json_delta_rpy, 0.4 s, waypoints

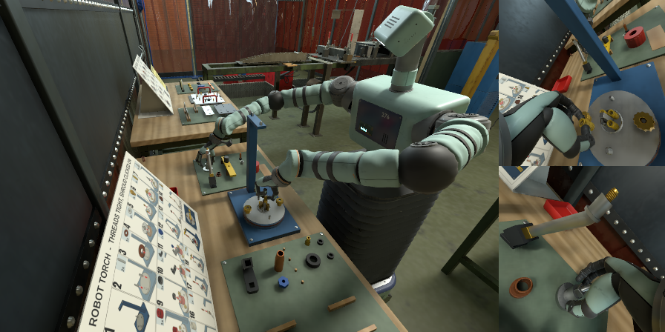R 665 -364 32, 0 1 -100, 100 2 0, 34, tips 12 16 104, 20 62 105, 5 62 105. L 533 29 105, -1 0 -100, -72 69 1, 3, tips 15 -27 90, 15 -48 91, 5 -38 53. Base. Camera 781 569 624, -28 -79 -55, -95 32 1

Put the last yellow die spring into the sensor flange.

{"right": {"position": {"x": -0.1, "y": 0.6, "z": 0.4}, "grip": 0.43, "thumb": {"thumb_x": -0.4, "thumb_y": -0.7, "thumb_z": 0.3}, "index": {"index_x": 0.3, "index_y": -0.4, "index_z": 0.0}, "middle": {"middle_x": -0.1, "middle_y": 0.4, "middle_z": 0.0}}, "left": {"position": {"x": 1.5, "y": -16.4, "z": -10.8}, "rotation": {"roll": -0.2, "pitch": -0.4, "yaw": -0.1}, "grip": 0.00, "thumb": {"thumb_x": 0.9, "thumb_y": -7.7, "thumb_z": -3.3}, "index": {"index_x": 1.1, "index_y": 6.0, "index_z": -3.6}, "middle": {"middle_x": 0.0, "middle_y": 0.4, "middle_z": 0.3}}, "base": {"forward": 0.1, "left": -0.2, "turn_left": 0.0}}
